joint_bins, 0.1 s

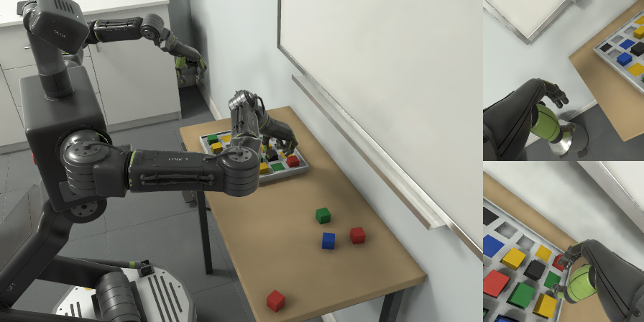R joints 85 25 -89 93 49 -80 79, 570 -69 826, 1 -1 -100, 99 -12 1, 36, tips 15 21 125, 24 72 125, 6 72 126, -10 40 59, -22 42 53. L joints 96 82 -86 121 75 -68 37, 442 339 913, 0 0 -100, -100 9 0, 37, tips 15 -21 124, 23 -73 125, 6 -73 125, -10 -41 66, -21 -39 59. Torso joints 298. Base. Camera 45 -1077 1669, 30 74 -61, 92 -40 -3

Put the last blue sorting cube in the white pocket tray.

127 140 130 134 129 127 127 94 128 129 128 128 128 128 128 128 128 128 128 128 127 129 127 128 128 128 128 128 128 128 98 128 128 128 128 128 128 128 128 128 128 128 128 128 128 128 128 128 128 128
